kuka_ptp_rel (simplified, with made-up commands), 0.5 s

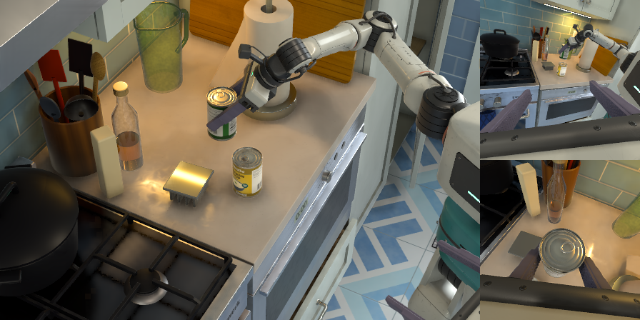R joints 95 106 -77 121 -117 82 -125, 391 -602 169, 49 -45 -75, -67 -74 1, 68. L joints 36 35 -6 128 -73 78 0, 361 52 259, 6 -96 -28, -93 -16 33, 128. Torso joints 371. Camera 1087 623 1399, -38 -61 -70, -85 53 0

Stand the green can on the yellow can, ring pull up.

R: PTP_REL {A1 1.56, A2 -4.83, A3 2.87, A4 12.01, A5 2.22, A6 10.94, A7 11.77}
R: GRIP(58.2)
L: PTP_REL {A1 0.04, A2 -0.02, A3 -0.06, A4 -0.02, A5 -0.04, A6 -0.01, A7 0.02}
